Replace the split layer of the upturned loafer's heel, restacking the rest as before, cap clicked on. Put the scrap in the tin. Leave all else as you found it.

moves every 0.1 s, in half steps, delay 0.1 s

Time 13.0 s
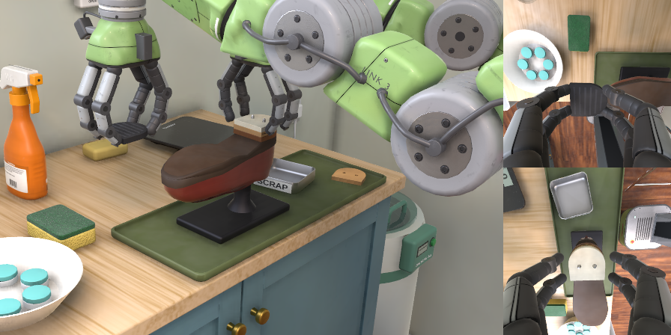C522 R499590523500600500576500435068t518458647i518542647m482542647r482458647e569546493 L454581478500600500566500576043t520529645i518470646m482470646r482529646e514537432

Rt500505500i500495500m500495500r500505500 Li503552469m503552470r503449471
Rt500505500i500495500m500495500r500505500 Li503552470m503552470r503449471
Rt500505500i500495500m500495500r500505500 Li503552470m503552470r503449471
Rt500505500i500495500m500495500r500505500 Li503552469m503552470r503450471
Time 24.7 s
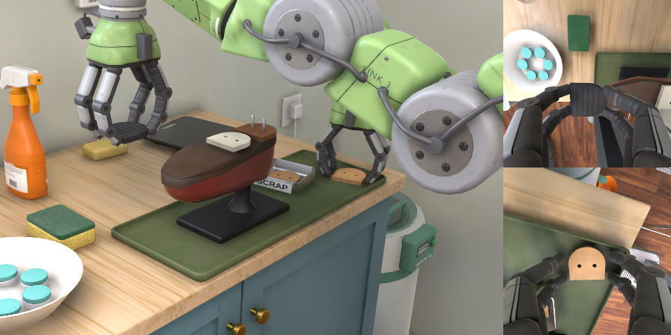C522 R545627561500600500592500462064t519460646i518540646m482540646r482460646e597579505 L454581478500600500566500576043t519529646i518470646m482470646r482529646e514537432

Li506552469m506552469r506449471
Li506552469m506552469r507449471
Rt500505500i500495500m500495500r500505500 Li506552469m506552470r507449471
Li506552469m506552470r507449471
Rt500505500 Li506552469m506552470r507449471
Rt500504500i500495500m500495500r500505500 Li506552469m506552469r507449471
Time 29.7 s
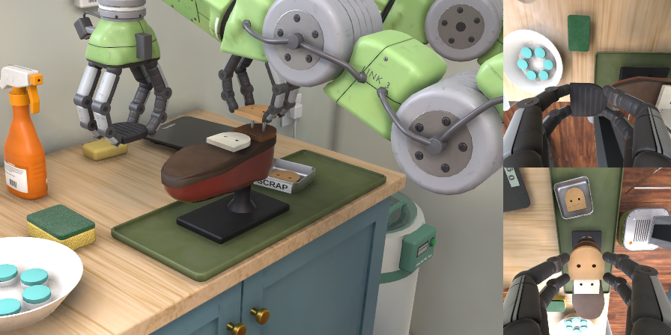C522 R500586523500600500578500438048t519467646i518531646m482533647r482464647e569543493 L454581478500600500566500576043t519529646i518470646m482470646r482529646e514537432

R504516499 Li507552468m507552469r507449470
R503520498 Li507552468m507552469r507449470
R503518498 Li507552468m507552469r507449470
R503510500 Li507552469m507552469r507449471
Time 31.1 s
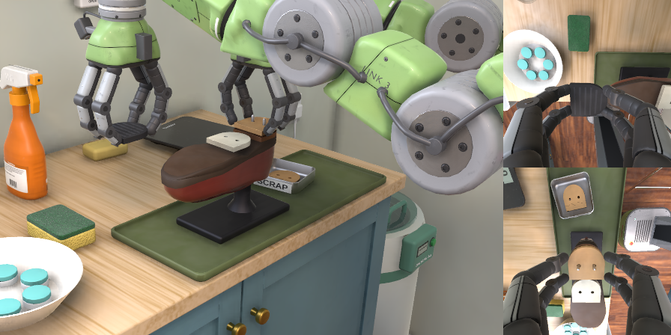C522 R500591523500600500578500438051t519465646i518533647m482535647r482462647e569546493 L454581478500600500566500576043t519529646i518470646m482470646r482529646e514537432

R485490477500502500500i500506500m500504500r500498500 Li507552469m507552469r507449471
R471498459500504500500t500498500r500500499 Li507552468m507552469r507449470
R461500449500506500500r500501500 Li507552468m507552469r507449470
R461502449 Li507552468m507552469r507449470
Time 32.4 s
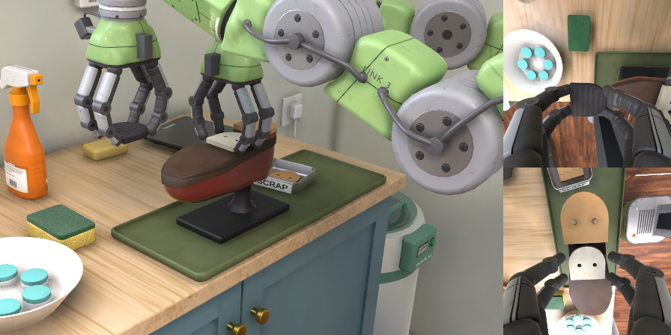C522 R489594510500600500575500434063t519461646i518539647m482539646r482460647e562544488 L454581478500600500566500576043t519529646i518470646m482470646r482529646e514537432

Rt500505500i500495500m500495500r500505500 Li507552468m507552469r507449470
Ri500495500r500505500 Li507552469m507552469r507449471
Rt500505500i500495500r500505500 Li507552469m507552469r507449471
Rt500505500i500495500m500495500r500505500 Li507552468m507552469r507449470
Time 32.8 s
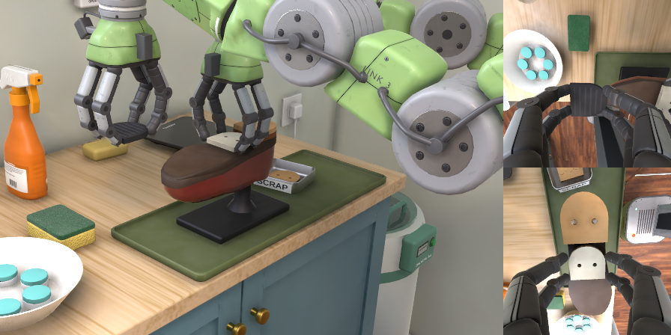C522 R489594510500600500576500434054t519465646i518535647m482538646r482465647e562544488 L454581478500600500566500576043t519529646i518470646m482470646r482529646e514537432

Rt500505500i500495500r500505500 Li507552468m507552469r507449470
Rt500501500i500498500m500498500r500502500 Li507552468m507552469r507449470
Rt500503499i500492498m500492499r500507498 Li507552469m507552469r507449471
Rt500506498i500487497m500488498r500511497 Li507552469m507552469r507449471
R503498500t500506499 Li507552468m507552469r507449470
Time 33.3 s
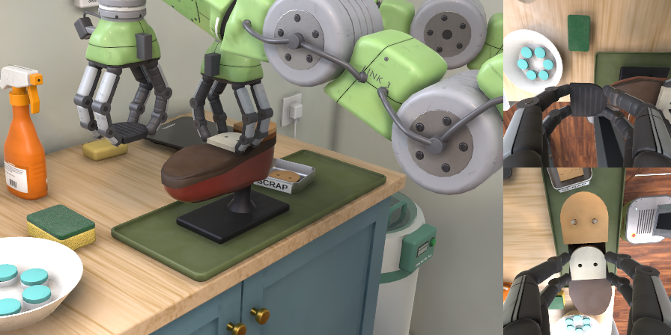C522 R489594510500600500575500434050t519468646i518534647m482538646r482467647e562544488 L454581478500600500566500576043t519529646i518470646m482470646r482529646e514537432

R503492500m500490499r500512498 Li507552468m507552469r507449470
R503488500i500488498m500492499 Li507552469m507552469r507449471
R503480500i500487497 Li507552469m507552469r507449471
R507470500i500489498m500491499r500511498 Li507552468m507552469r507449470
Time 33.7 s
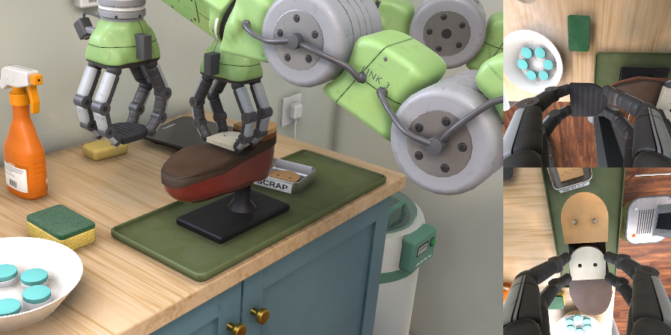C522 R488593511500600500575500434048t519469646i518533646m482536646r482467647e562543488 L454581478500600500566500576043t519529646i518470646m482470646r482529646e514537432

R508458501 Li507552468m507552469r507449470
R515458513 Li507552469m507552469r507449471
R526468528 Li507552469m507552469r507449471
R540484542500498500500 Li507552468m507552469r507449470
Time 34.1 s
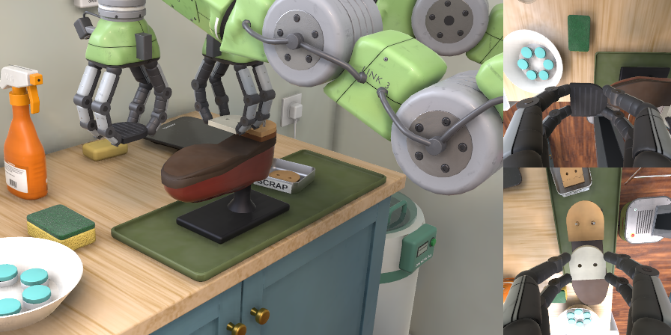C522 R490586512500600500575500434048t519469646i518532646m482536646r482467647e562539489 L454581478500600500566500576043t519529646i518470646m482470646r482529646e514536432

R547496552 Li507552468m507552469r507449470
R541500544 Li507552469m507552469r507449471
R529500528 Li507552469m507552469r507449471
R514500512 Li507552469m507552469r507449470
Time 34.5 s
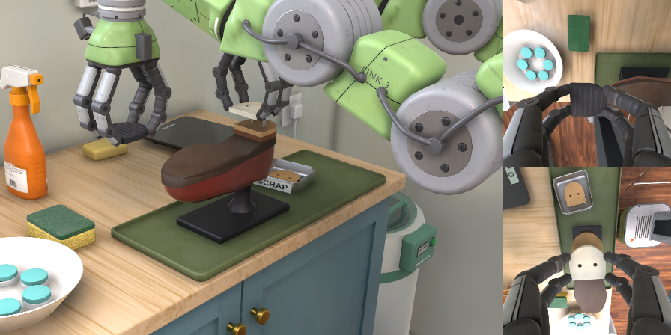C522 R498584521500600500576500435048t519469646i518532646m482536646r482467647e568540493 L454581478500600500566500576043t519529646i518470646m482470646r482529646e514536432

Li507552468m507552469r507449470
Li507552468m507552469r507449470
R503498498 Li507552469m507552469r507449471
R504500499 Li507552469m507552469r507449470
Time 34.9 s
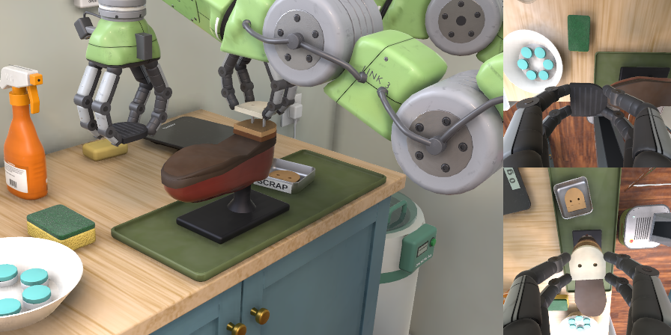C522 R499584523500600500576500435048t519469646i518532646m482536646r482467647e569540493 L454581478500600500566500576043t519529646i518470646m482470646r482529646e514537432

R504506499500502500500 Li507552469m507552469r507449470
R504512499500504500500 Li507552468m507552469r507449470
R504514499 Li507552469m507552469r507449471
R503514500 Li507552469m507552469r507449471
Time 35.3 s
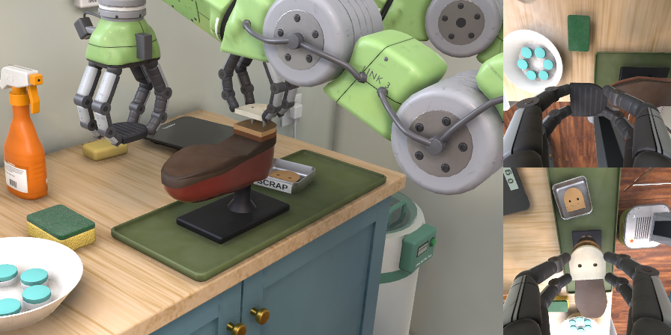C522 R499586523500600500575500434048t519469646i518532646m482536646r482467647e569541493 L454581478500600500566500576043t519529646i518470646m482470646r482529646e514537432

R503516500 Li507552469m507552469r507449470
R504516499 Li507552468m507552469r507449470
R503510498 Li507552468m507552469r507449470
Li507552469m507552469r507449471
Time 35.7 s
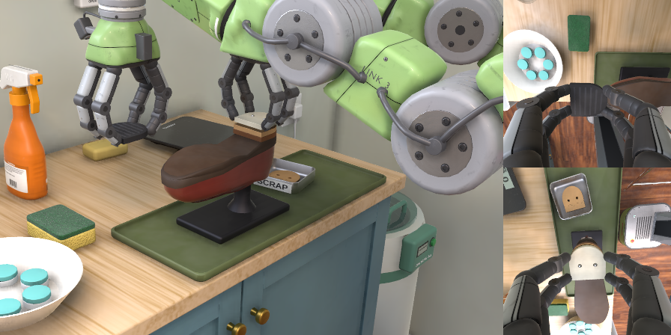C522 R499589523500600500575500434048t519469646i518532646m482536646r482467647e569544493 L454581478500600500566500576043t519529646i518470646m482470646r482529646e514537432

Li507552469m507552469r507449470
R504498499 Li507552469m507552469r507449470
Rt500505499i500492499m500494500r500508499 Li507552469m507552469r507449471
Rt500502500i500497500m500498500r500503500 Li507552469m507552469r507449471
R503496500t500499500i500501500m500501500r500499500 L506498501i507552468m507552469r507449470
R503494500t500498500i500501500r500499500 L514498509i507552469m507552469r507449470
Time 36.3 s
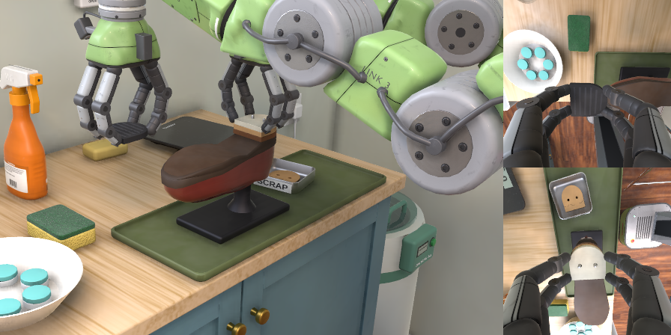C522 R499590523500600500575500434049t519468647i518533647m482536646r482467647e569544493 L454581478500600500566500576043t519529646i518470646m482470646r482529646e514537432

R504492499t500498500i500502500m500502500r500498500 L527498522i507552469m507552469r507449470
R504484499t500498500i500502500m500502500r500498500 L547500542i507552469m507552469r507449471
R507476502t500494500i500505500m500506500r500494500 L566500560i507552469m507552469r507449471
R518476517t500492500i500507500m500506500r500493500 L576500573i507552469m507552469r507449470
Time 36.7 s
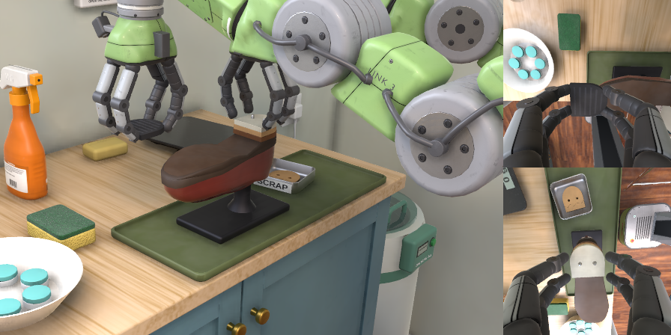C522 R499587523500600500575500434054t519466647i518535647m482539646r482464647e569543493 L461581485500600500566500576043t519529646i518470646m482470646r482529646e517537434

R534482534m500503500 L581500576i507552469m507552469r507449470
R550488552 L582500578i507552469m507552469r507449470
R561492567m500499500 L582500578i507552469m507552469r507449471
R566496573 L582500578i507552469m507552469r507449471
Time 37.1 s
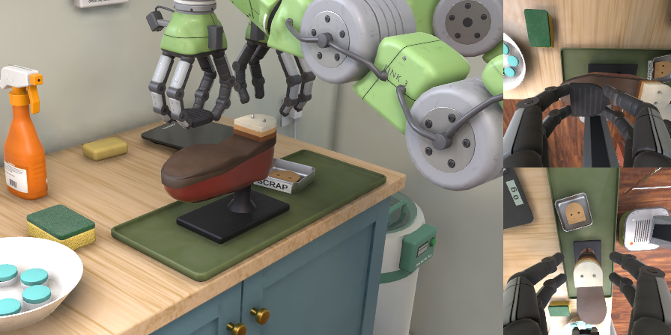C522 R506584531500600500575500434067t519458647i518541647m482543646r482458647e572541496 L477582501500600500566500576043t519529646i518470646m482470646r482529646e525539442

R567494575 L581500576i507552469m507552469r507449470
R562494571 L576500573i507552469m507552469r507449470
R555494561 L570500565i507552469m507552469r507449470
R540496542 L552500548i507552469m507552469r507449471
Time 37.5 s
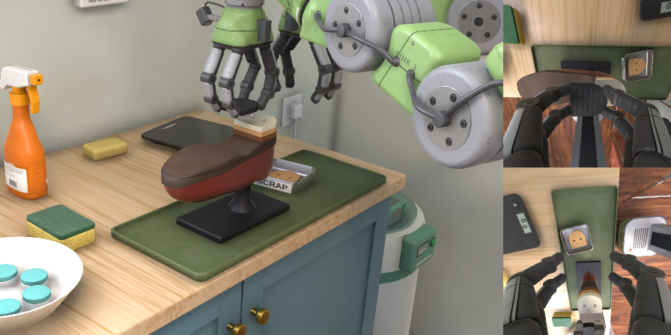C522 R520583547500600500575500434067t519458647i518542647m482542646r482458647e580542503 L494582518500600499565501576043t519529646i518470646m482470646r482529646e532538452

R527498525 L533498527503502500500i507552469m507552469r507449471
R512498509 L516498511i507552469m507552469r507449470
R503496498 L503498498i507552469m507552469r507449470
Li507552469m507552469r507449470
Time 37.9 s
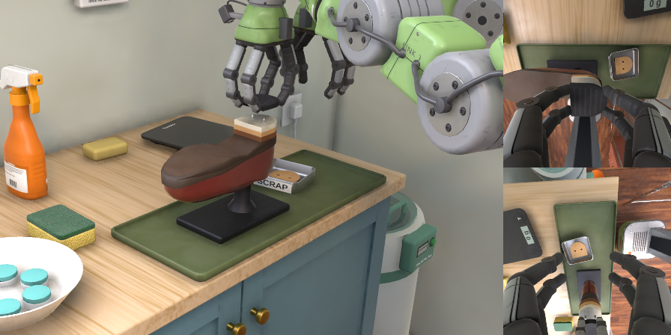C522 R525583553500600500575500434067t519458647i518542647m482542646r482458647e583543506 L500582524500600500566500575043t519529646i518470646m482470646r482529646e535538456

Li507552469m507552469r507449471
Li507552469m507552469r507449471
Li507552469m507552469r507449470
R500498497 Li507552469m507552469r507449470
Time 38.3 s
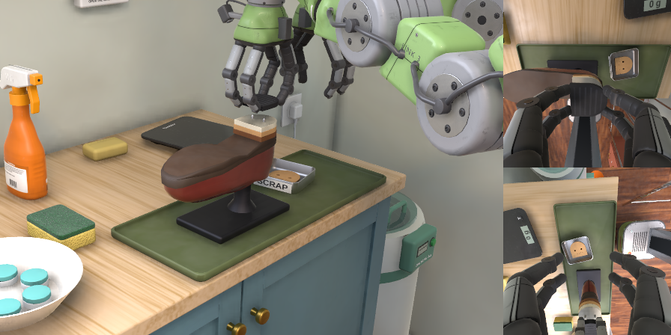C522 R524583553500600500575500434067t519458647i518542647m482542646r482458647e583542506 L500582524500600500566500575043t519529646i518470646m482470646r482529646e535538456

L501498494i507552469m507552469r507449470
Li507552469m507552469r507449471
Li507552469m507552469r507449471
Li507552469m507552469r507449470
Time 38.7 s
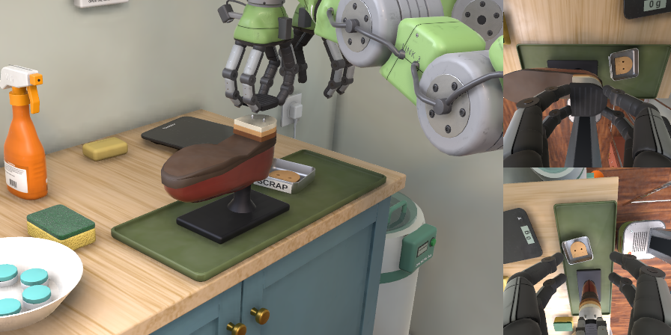C522 R524583553500600500575500434067t519458647i518542647m482542646r482458647e582542506 L500582524500600500566500575043t519529646i518470646m482470646r482529646e535538456

Li507552469m507552469r507449470
L499506496i507552469m507552469r507449470
L499516496500498500500i507552469m507552469r507449471
L501522494500496500500i507552469m507552469r507449471
L502522496i507552469m507552469r507449470
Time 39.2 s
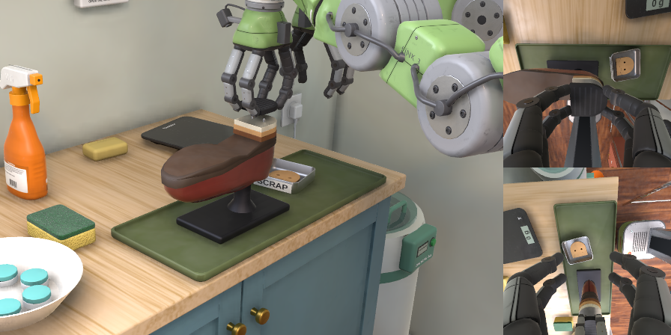C522 R524583553500600500575500434067t519458647i518542647m482542646r482458647e582542506 L500585523500600500565500576043t519529646i518470646m482470646r482529646e535539456

L502520496i507552469m507552469r507449470
L502516496i507552469m507552469r508449470
L502516496i507552469m507552469r508449471
L502518496i507552469m507552469r508449471
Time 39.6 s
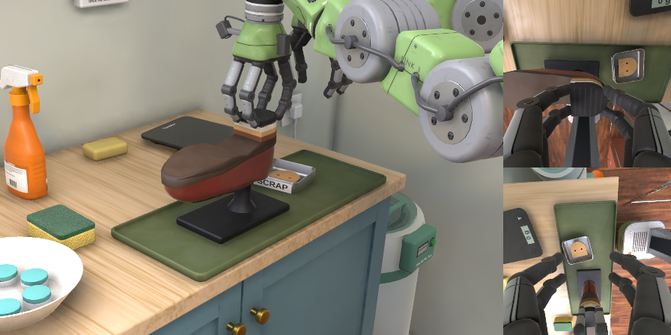C522 R524583553500600500575500434067t519458647i518542647m482542646r482458647e582542506 L500589523500600500565500576043t519529646i518470646m482470646r482529646e535542456

L502524496i507552468m507552469r508449470
L502530496i507552469m507551470r508449471
L500526497t499463483i500551472m500551472
L500516497
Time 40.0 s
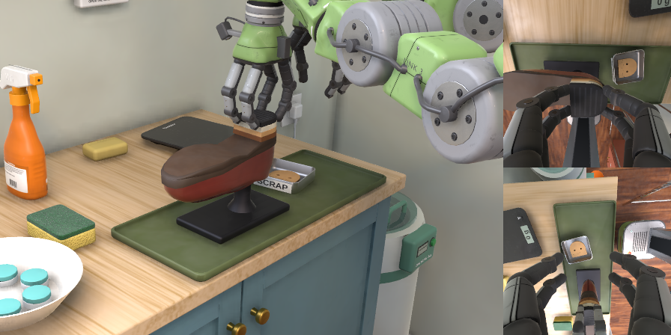C522 R525582552500600500575500434067t519458647i518542647m482542646r482458647e582542506 L500589523499600502565499576043t519529646i518470645m482470645r482529645e535543456

L500506497
L500496497
L502492496
hold
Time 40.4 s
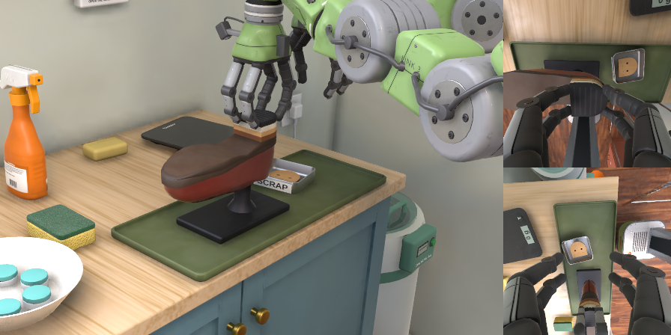C522 R524583553500600500575500434067t519458647i518542647m482542646r482458647e582542506 L500589523500600500565500576043t520529646i518470646m482470645r482529646e535542456

hold
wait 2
L500496497t499480493i500529490m500529490r500471490
Lt500501500i500501500m500501500r500499500
Li500499500m500499500r500501500
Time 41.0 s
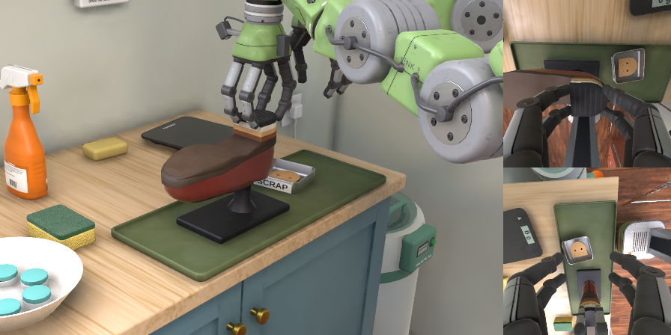C522 R524583553500600500575500434067t519458647i518542647m482542646r482458647e582542506 L500589523500600500565500576043t520529646i518470646m482470646r482530646e535542456

R500500497 L500492497t500501500i500499500m500499500r500501500
L502480496t500501500i500499500m500499500r500501500
L501466492t500502500i500499500m500499500r500501500
L494460472t499509500i500493500m500493500r500508500
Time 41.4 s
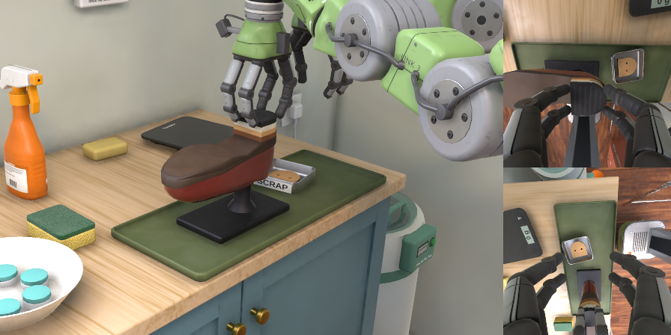C522 R524583553500600500575500434067t519458647i518542647m482542646r482458647e582542506 L500587523500600500565500576049t520531646i518467646m482467646r482533646e535541456

L487462447t499514500i500487500m500487500r500513500
L478470419t499516500i500484500m500484500r500516500
L472476398
L469482393i500494500m500494500
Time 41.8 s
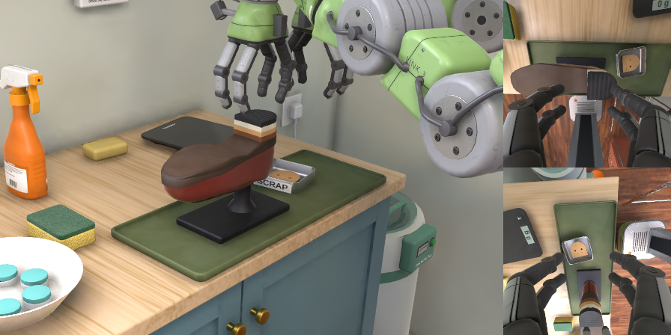C522 R524583553500600500575500434067t519458647i518542647m482542646r482458647e582542506 L497579514499600501565500576074t519545646i518456646m482456646r482544646e535539449

L472484401
L479488423
L487492450
L495496476
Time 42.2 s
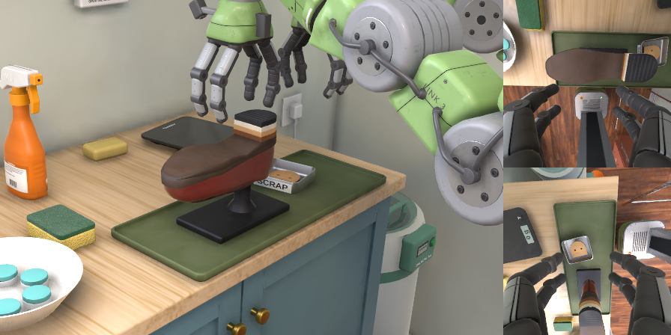C522 R524583552500600500575500434067t519458647i518542647m482542646r482458647e582542506 L491576495499600502565499576084t519550646i518450646m482450646r482550646e535539435

hold
hold
hold
hold
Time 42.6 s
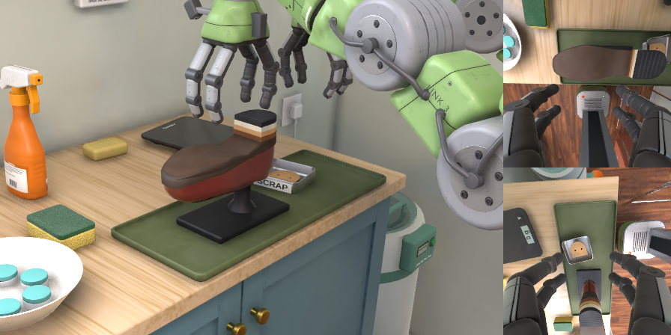C522 R524583553500600500575500434067t519458647i518542647m482542646r482458647e582542506 L490575492500600500565500576084t519550646i518450646m482450646r482550646e535538434

hold
hold
hold
hold
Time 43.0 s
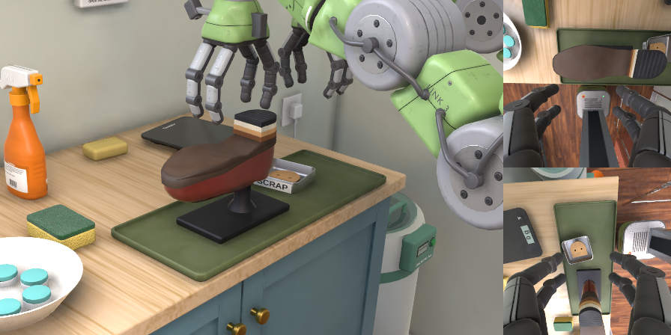C522 R524583553500600500575500434067t519458647i518542647m482542646r482458647e582542506 L490575492500600500565500576084t519550646i518450646m482450646r482550646e535538434

hold
hold
hold
hold
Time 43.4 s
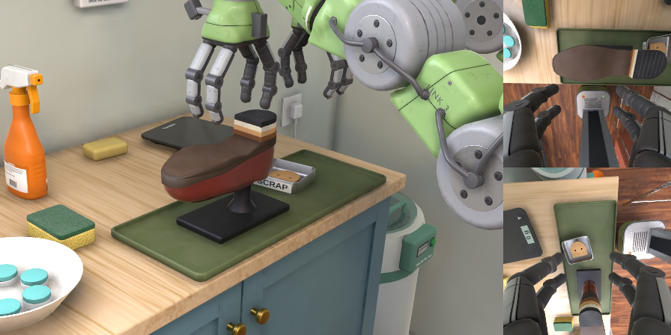C522 R524583553500600500575500434067t519458647i518542647m482542646r482458647e582542506 L490575492500600500565500576084t519550646i518450646m482450646r482550646e535538434

done
